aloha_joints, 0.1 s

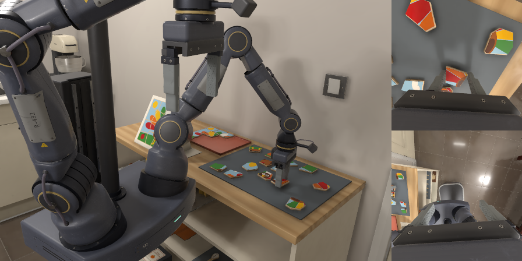R joints -24 11 17 67 -20 115 34, 354 -129 453, 0 0 -100, 0 -100 0, 110. L joints 22 23 -16 108 -16 39 -27, 360 439 33, 0 0 -100, -3 -100 0, 54. Torso joints 534. Base. Camera 644 -570 587, -51 79 -35, 84 55 2
[0.391, 0.401, -0.279, 1.884, -0.275, 0.676, -0.468, 0.49, -0.425, 0.192, 0.288, 1.165, -0.349, 2.005, 0.600, 1.00, 0.534, 0.000, 0.000, 0.000]

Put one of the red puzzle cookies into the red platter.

[0.401, 0.362, -0.290, 1.894, -0.270, 0.699, -0.466, 0.45, -0.425, 0.192, 0.288, 1.166, -0.349, 2.005, 0.600, 1.00, 0.534, 0.000, 0.000, 0.000]
